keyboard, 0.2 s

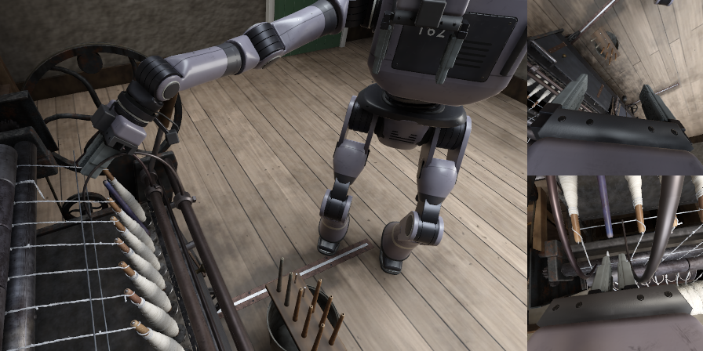R -314 408 452, -65 65 -40, 52 -1 -86, 15. L 253 248 534, -3 100 -8, 95 0 -32, 94. Camera 1345, 1 69 73, 100 -2 0

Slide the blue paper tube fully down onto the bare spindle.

R> d1 w1 z11
